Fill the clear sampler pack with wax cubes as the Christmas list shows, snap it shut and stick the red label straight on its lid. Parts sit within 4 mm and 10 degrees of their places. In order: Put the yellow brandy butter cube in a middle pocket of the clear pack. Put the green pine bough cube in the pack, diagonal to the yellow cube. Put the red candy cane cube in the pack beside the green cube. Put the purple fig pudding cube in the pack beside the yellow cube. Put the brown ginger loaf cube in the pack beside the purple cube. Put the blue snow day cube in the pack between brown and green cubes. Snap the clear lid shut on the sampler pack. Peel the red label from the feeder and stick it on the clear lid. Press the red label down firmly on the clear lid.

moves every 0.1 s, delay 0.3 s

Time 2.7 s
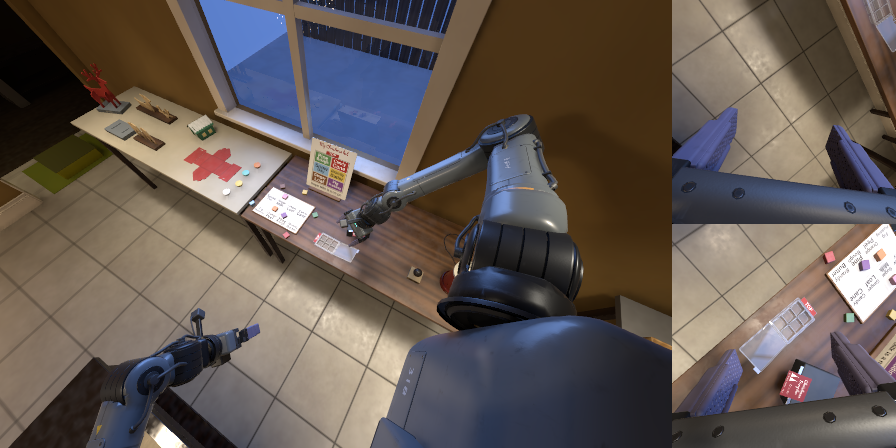C560 R508700353456589510455468583094e594585348 L428690263517594531594475524094e421609170 E438561

hold
R499498500499502501500 L500499496500499501500
R498495499498504502500 L499499490501497502500
R496491497497509504500 L498498481502494503500
R494486496495515507500 L498496472502492504500
R492482496493519510500 L497495461502489506500
R492480496493521511500 L496494452503486507500
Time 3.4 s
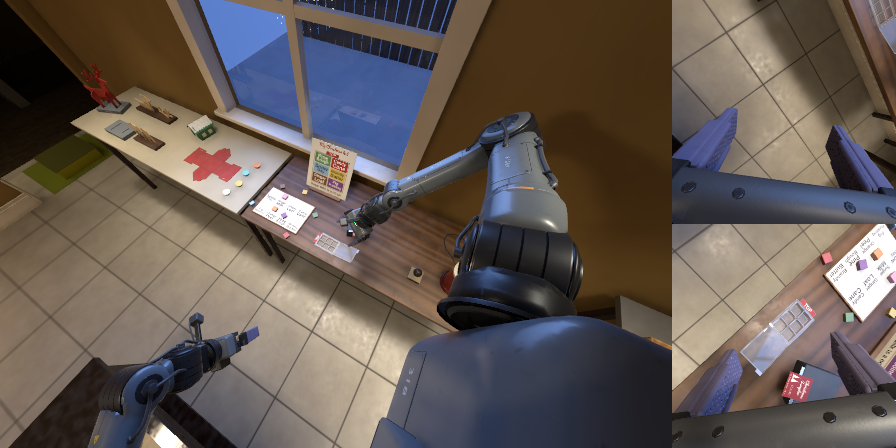C560 R508699353454588510459469586094e594584349 L428689259514594532594477527094e421609167 E438561

R492479495492522511500 L496493445504484508500
R491479496492523511500 L496492443504484509500
R491479497492523511500 L496492443504484510500
R492479496492522511500 L496492442505483510500
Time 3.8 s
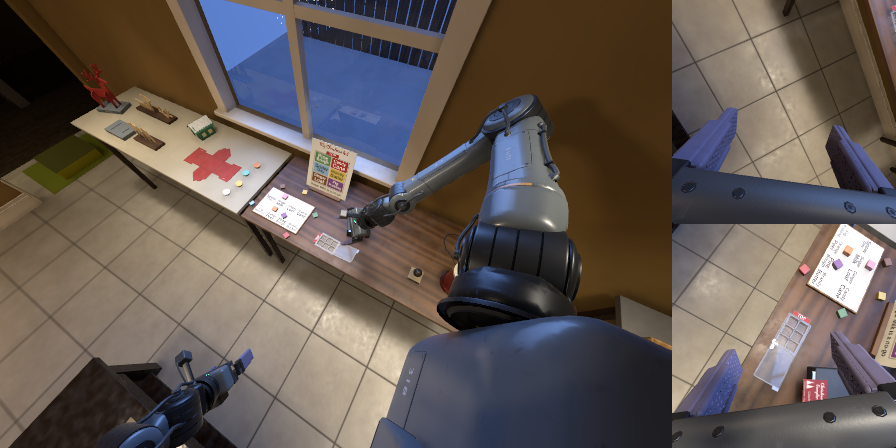C560 R504689351444581517496477597094e591575351 L426686237495593537588486546094e425607138 E438561

R493480496493521511500 L496492441505482509500
R493481497494520510500 L495492441504482509500
R494485498495515508500 L495491442504483510500
R496490498496510505500 L495491442505483510500
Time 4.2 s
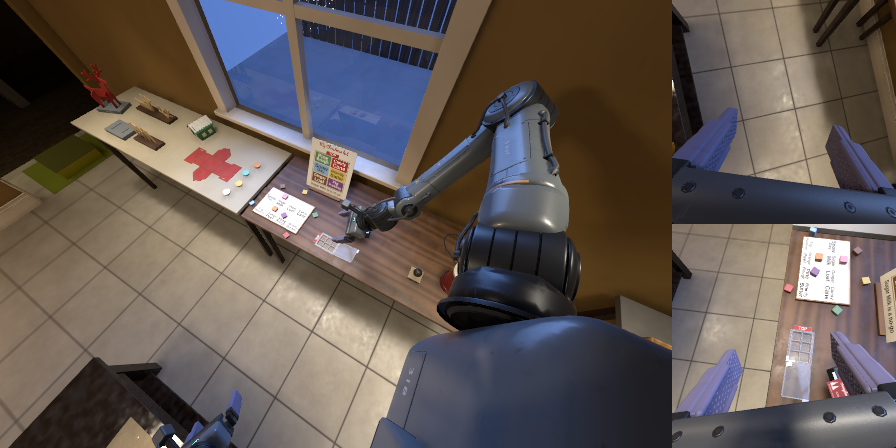C560 R501681350440575526528489595094e590571352 L425683215474588539576494564094e434600117 E438561

R498495499498505502500 L495491441505483510500
R499498500500502501500 L494491442504484510500
L494492449503486509500
L495494457503488507500
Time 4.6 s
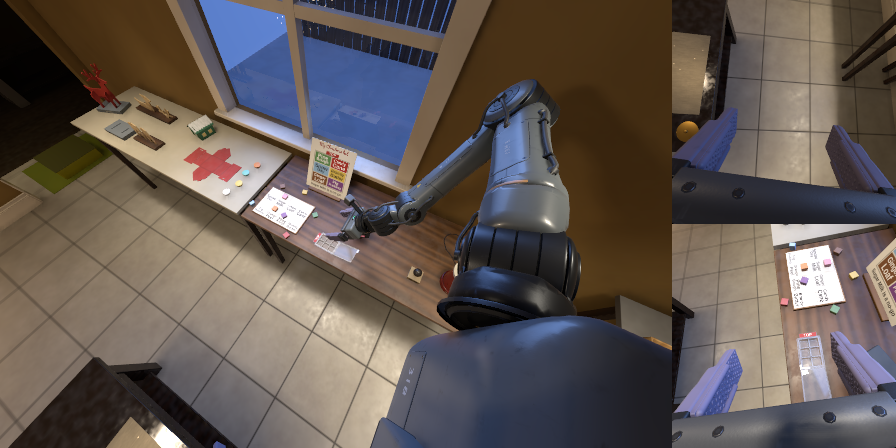C560 R499675348438571534548500588094e590571352 L423679188452581535557498582094e449584097 E438561

L497496468503491505500
L498497479502494504500
L498498489501496503500
L499500496
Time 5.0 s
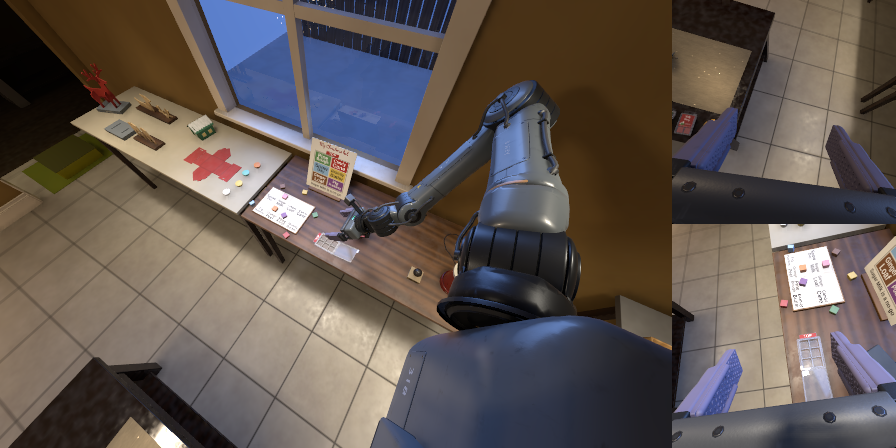C560 R498675349438571535549500587094e590571352 L421675167437573527540500592094e455573092 E438561

hold
hold
hold
B500500498
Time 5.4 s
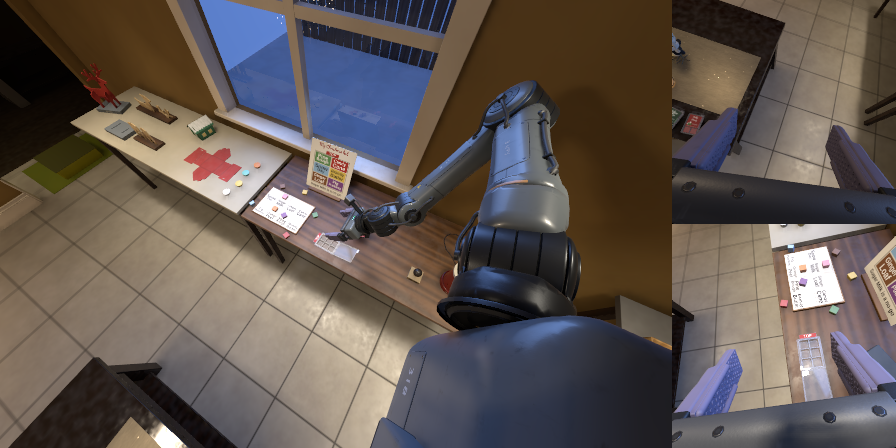C560 R498675349438571535549500587094e590571352 L421675163434571525535500594094e456572091 E438561

B501500494
B502501488
B503501482
B504501476
B504501470
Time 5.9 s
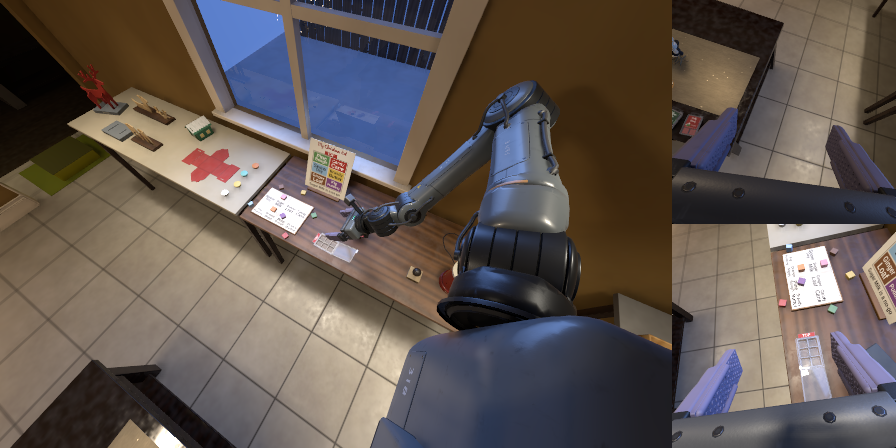C560 R499675349439571535549500587094e590571352 L420675163434571525536500593094e456572091 E438561

B505502464
B506502459
B507503454
B508503449
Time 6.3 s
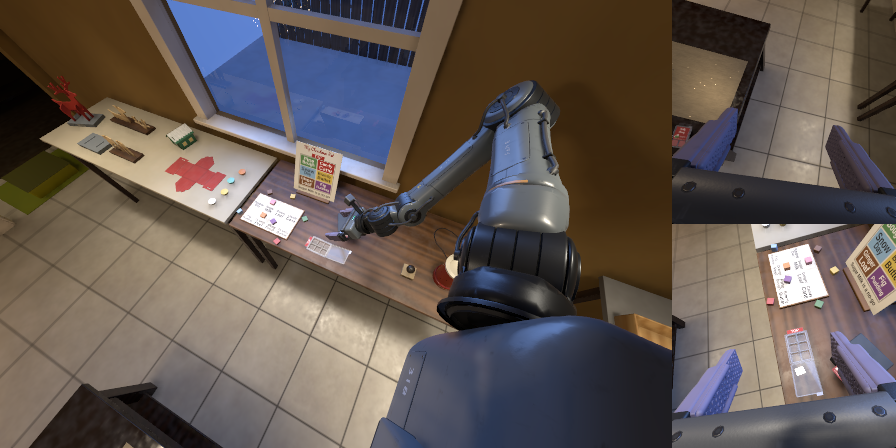C561 R499676348439571535550500587094e589572350 L418675163434571526537500593094e454573090 E438561

B509503444
B509502440
B510502436
L501500500 B510503432
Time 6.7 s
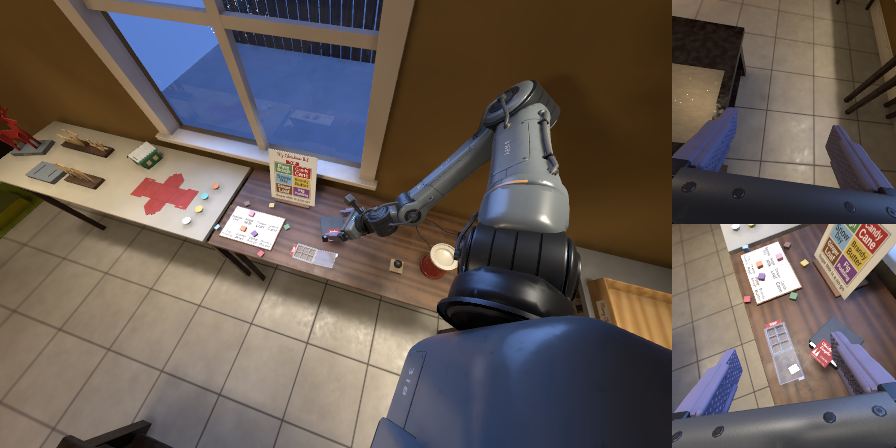C560 R500674348439571536551500586094e589569350 L417673165434571527538500593094e453571091 E438561

B511504429
B511504426
B512503424
B512503421
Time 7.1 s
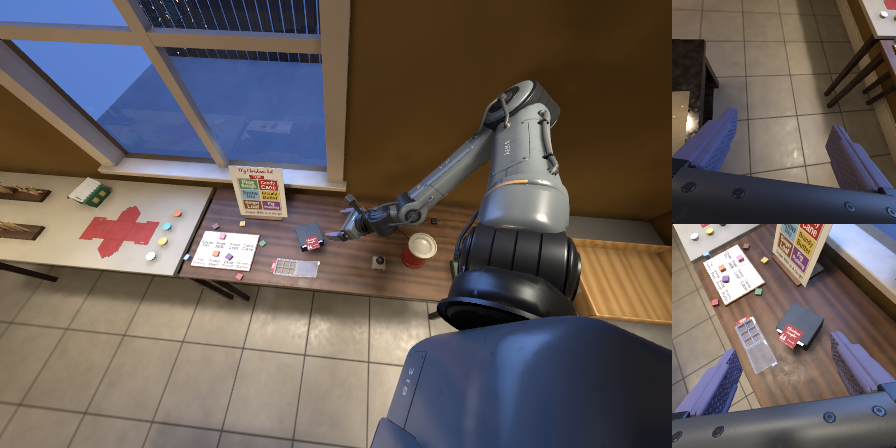C561 R502674350439571536551500586094e590570352 L418674166434571527538500593094e456571091 E438561

B513503419
B513504418
B512504418
B512504417
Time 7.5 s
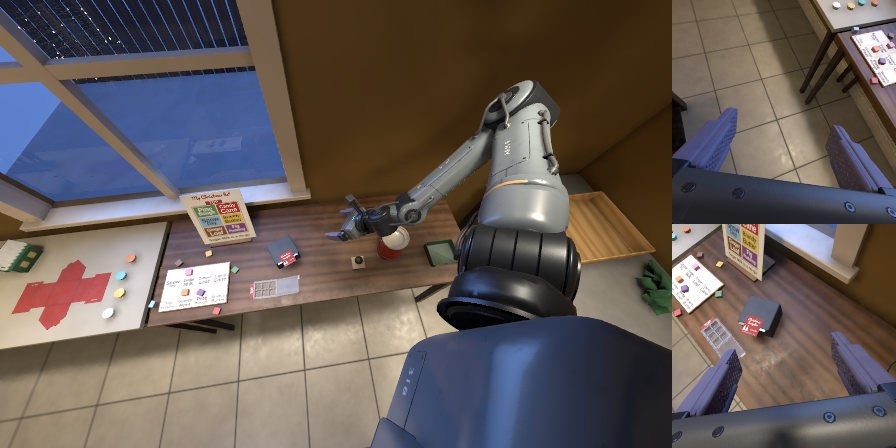C560 R503674350440571537552500585094e590570351 L417674167435571528539500592094e454571092 E438561

B513503417
B513503418
B513504418
B512504419
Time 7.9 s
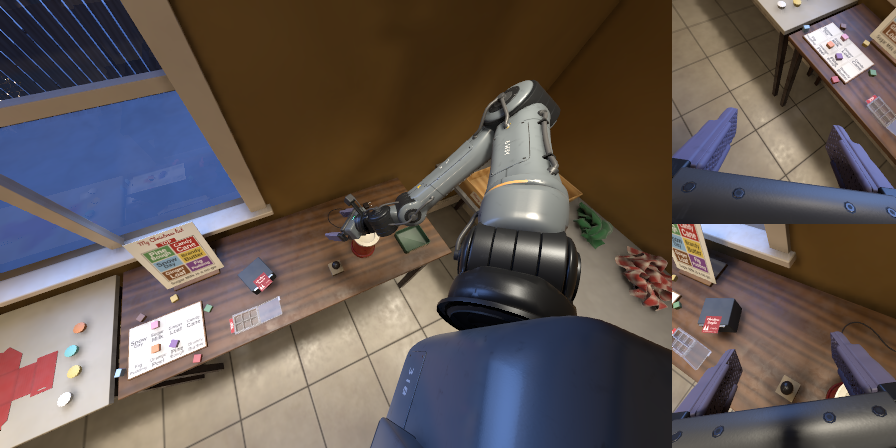C561 R502676349439571536551500586094e589572351 L419676165434571527538500593094e457573090 E438561

B512503421
B512503424
B511503427
B511503429
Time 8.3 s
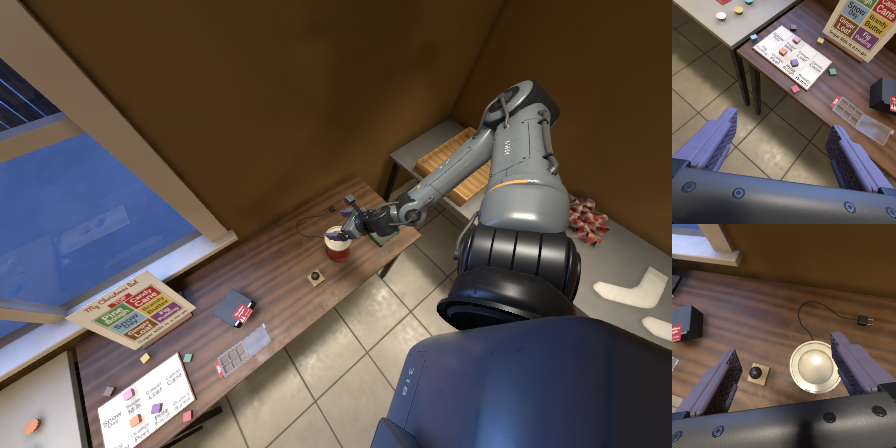C561 R501674349439571536551500586094e589570352 L419674165434571526537500593094e457571091 E438561

B510503432
B510503436
B509503441
B508503445
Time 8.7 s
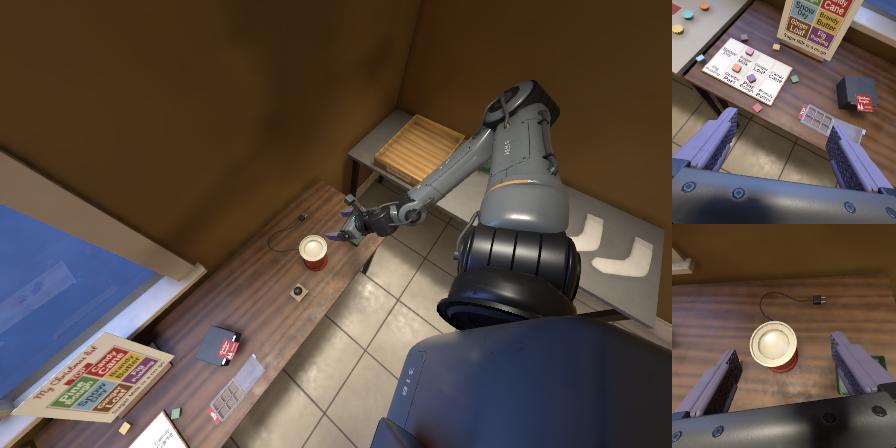C560 R505673349440571538553500585094e596569348 L417673168435571529540500592094e448571095 E438561

B508503449
B507502454
B506502460
B505502465
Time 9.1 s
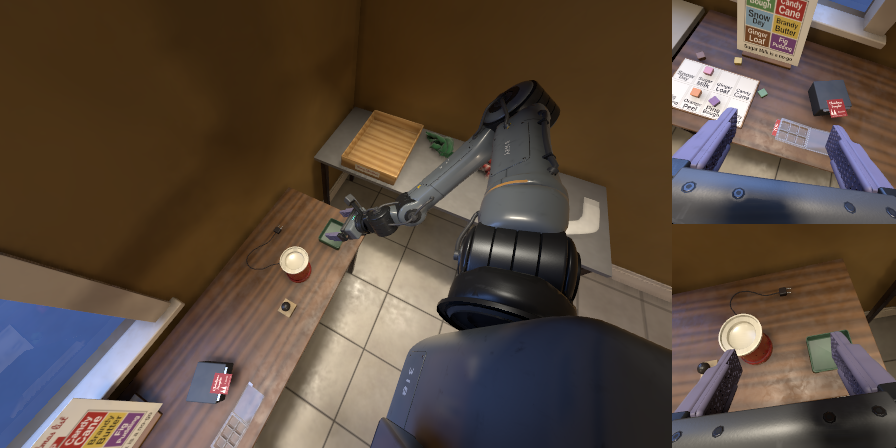C560 R502674349439571535550500587094e591569353 L422673164434571526536500593094e459571091 E438561

B504501470
B504501476
B503501482
B502501488
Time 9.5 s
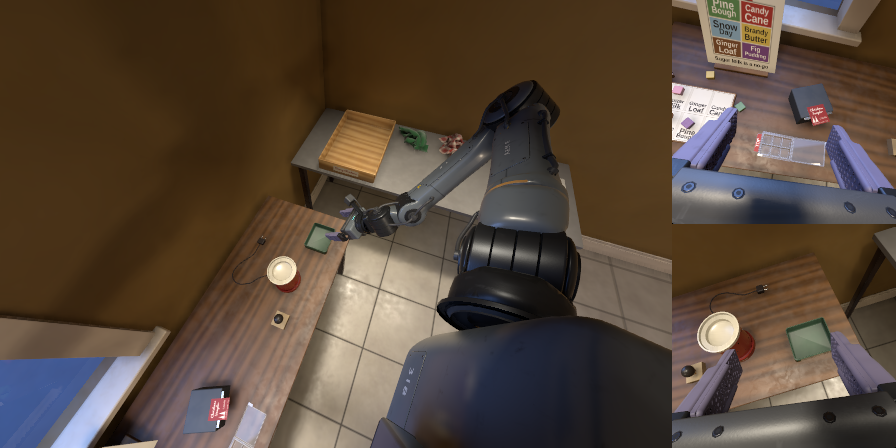C561 R501674347439571536550500586094e591570349 L420674163434571526537500593094e455571090 E438561

B501500494
hold
hold
hold
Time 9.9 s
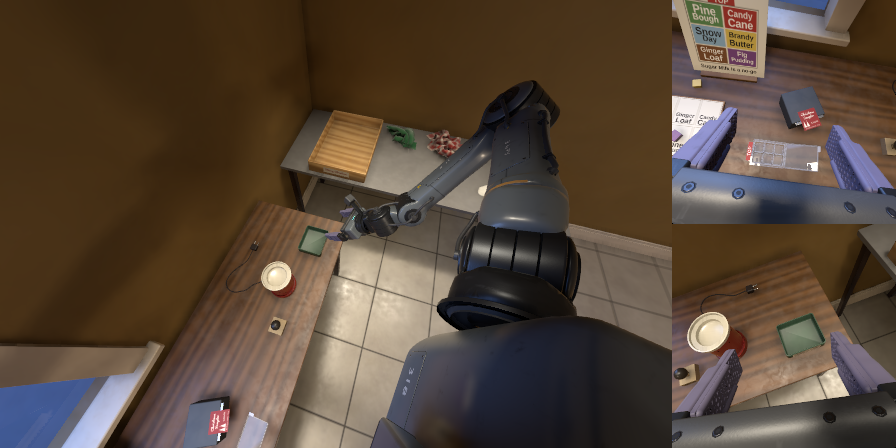C561 R499674348438571534548500588094e590570352 L422674162434571525535500594094e458571090 E438561

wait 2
R500501500 L500501500
R500505500e500505500 L500505500e500505500
R500510500e500510500 L500510500e500510500
R500514500e499514500 L500514500e500514500
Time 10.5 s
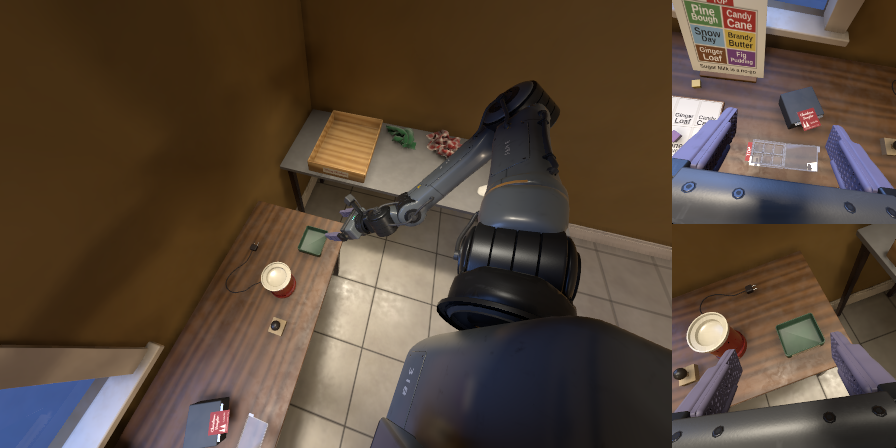C561 R499674348438571534548500588094e590570352 L422674161434571525535500594094e458571090 E438561

R500518500e501519500 L500518500e500518500
R500523500e503524499 L500522500e499522500
R500525500e502526499 L500525500e499525501
R500523500e501523500 L500523500e500523500
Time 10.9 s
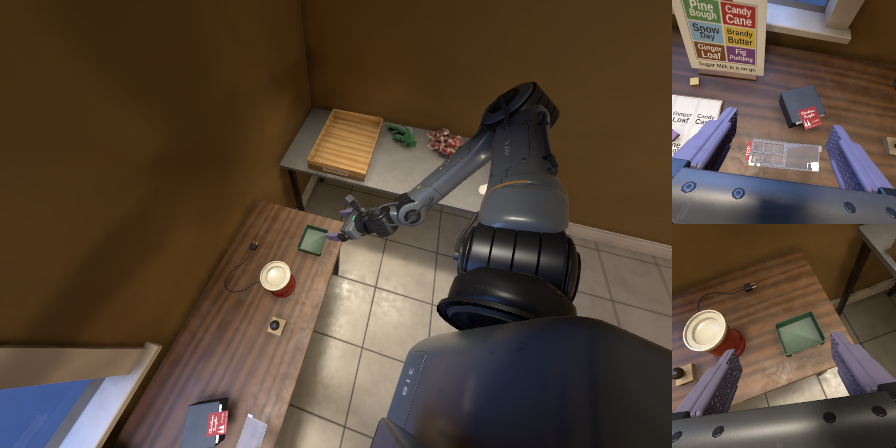C561 R499678345439571535549500587094e590574347 L420678159434571525536500593094e455575088 E438561

R501522500e500522500 L500522500e500522500
R500521500e500521500 L500521500e500521500
R500521500e500520500 L500521500e500521500
R500520500e499520500 L500520500e500521500
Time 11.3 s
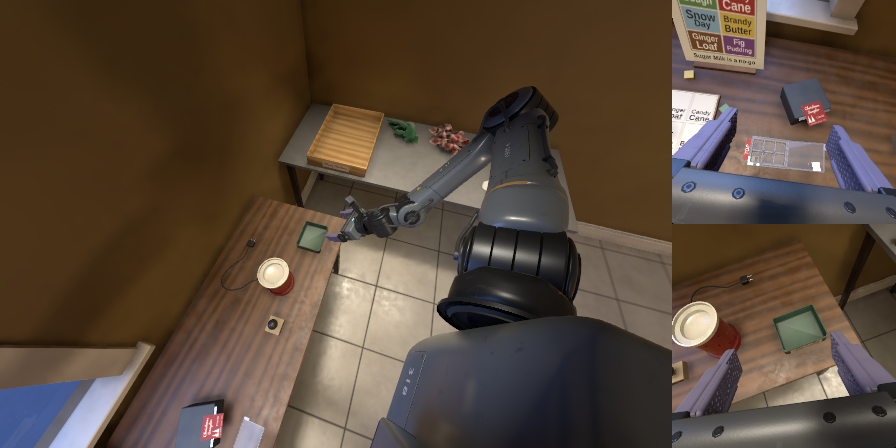C560 R500676350438571534548500588094e592573354 L423676164434571525534500594094e459573093 E438561

R500521500e500521500 L500521500e500521500
R500522500e500522500 L500521500e500521500
R500521500e500522500 L500522500e500522500
R500519500e500519500 L500520500e500520500
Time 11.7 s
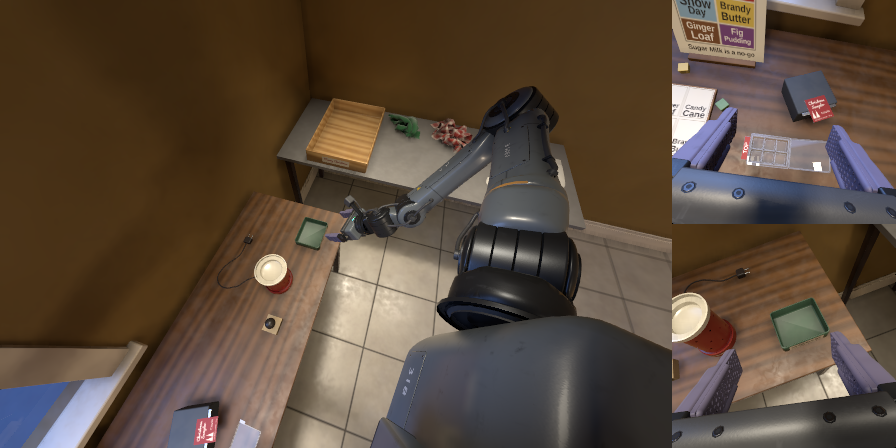C560 R498677348438571535549500587094e591574350 L420677162434571525536500593094e454574091 E438561

R500518500e499518500 L500518500e500518500
R500520500e500519500 L500519500e500519500
R500520500e500521500 L500520500e500520500
R500519500e499518500 L500519500e500519500
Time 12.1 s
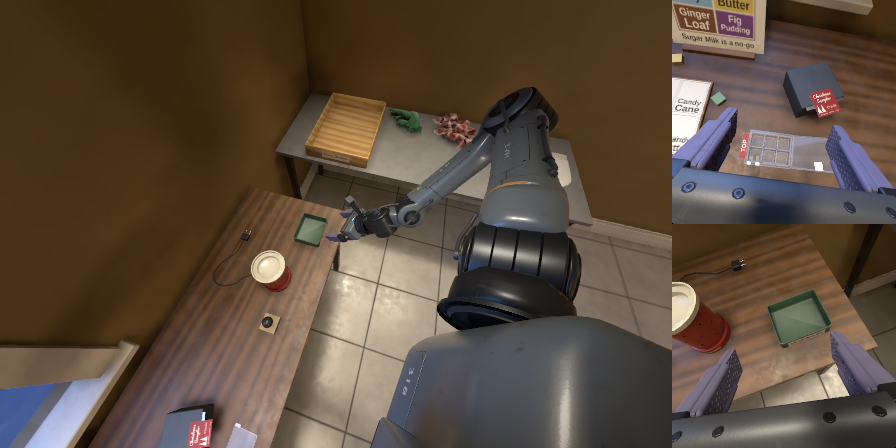C561 R498676347438571535549500587094e591573349 L420676161434570525536500593094e454573090 E438561

R500519500e500519500 L500519500e500519500
R500518500e500518500 L500518500e500518500
R500518500e500518500 L500518500e500518500
R500519500e500519500 L500519500e500519500
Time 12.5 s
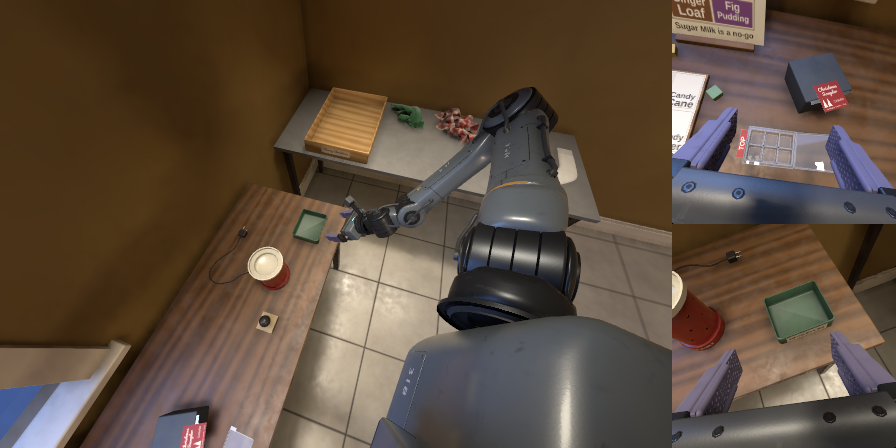C561 R500683346438571534549500587094e592579349 L422682160434571525535500594094e457580089 E438561

R500519500e500519500 L500519500e500519500
R500518500e500518500 L500518500e500518500
R500517500e499516500 L500517500e500517500
R500514500e497512501 L500514500e501514499
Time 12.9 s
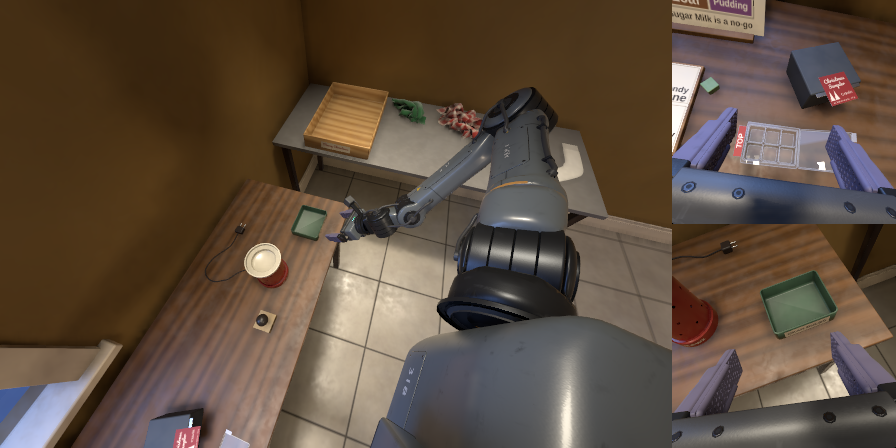C560 R499677348438571534549500587094e591573350 L421676161434571525535500594094e456574091 E438561

R500510500e496507502 L500509500e502510499
L500504500
hold
L500501500
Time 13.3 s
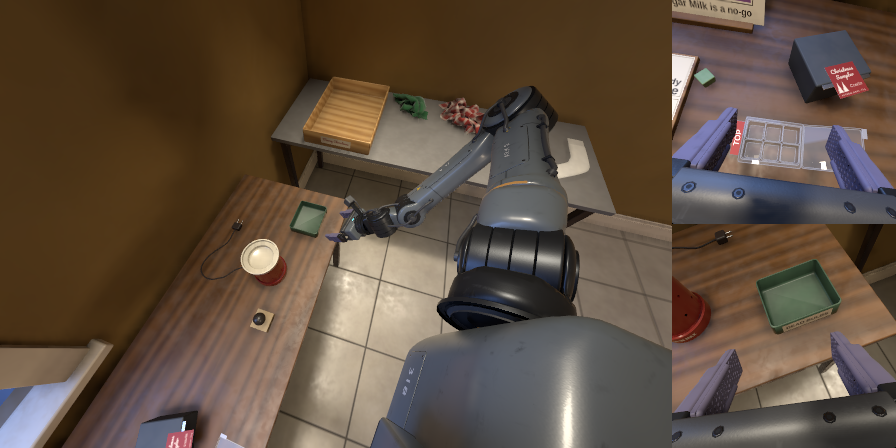C560 R499676348439571535549500587094e591572350 L420675162434571525536500593094e455573091 E438561

hold
hold
hold
E507499
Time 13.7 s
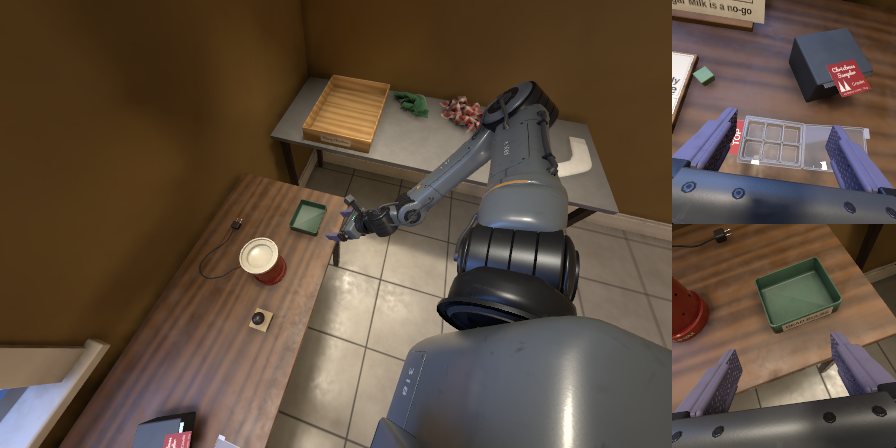C561 R498673352438571534549500587094e590569355 L421673166434571525535500594094e456570094 E438561

E525498
E549496
E577494
E603492
E626490
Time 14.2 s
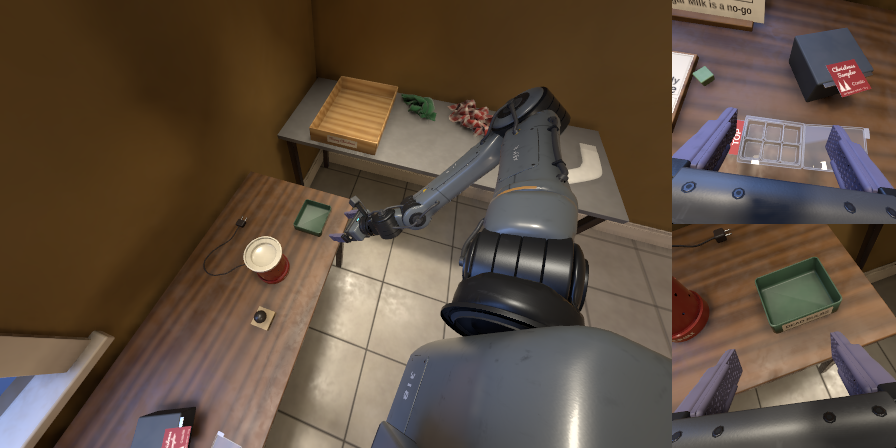C560 R502673352439571536551500586094e594569352 L418673168434571527538500592094e451571096 E442560

E645488
E659487
E668486
E671486
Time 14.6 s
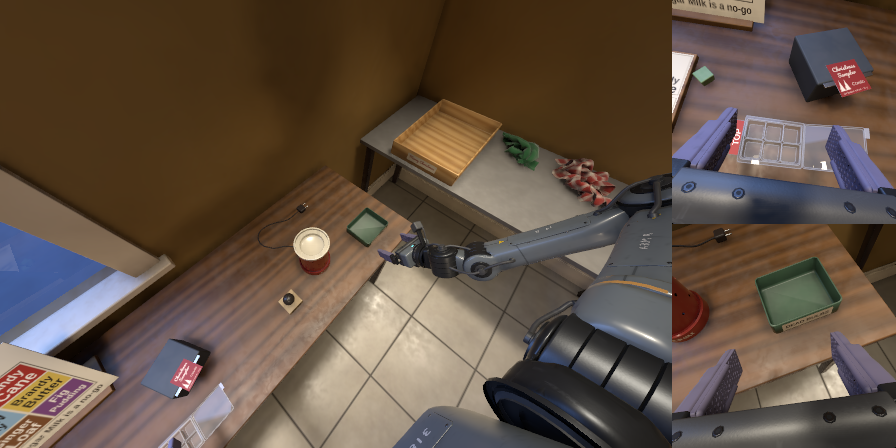C558 R550674339459571558582500558094e634570303 L400674205451571551572500569094e401571126 E468558

E668486
E659487
E645488
E626489
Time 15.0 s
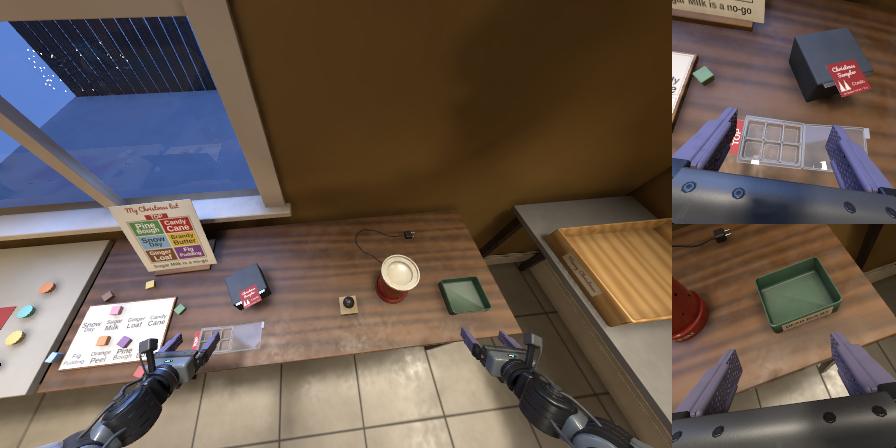C555 R605675278507571570600500490094e644571195 L403675275496571571600500505094e352572214 E510555

E603491
E577494
E548496
hold
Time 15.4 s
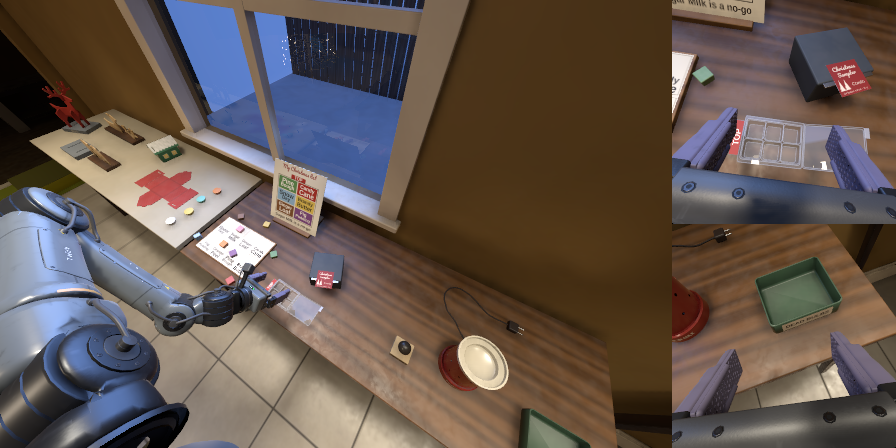C552 R614680205549571551572500430094e594576115 L455680328541571558581500442094e377578312 E546552

hold
hold
hold
hold
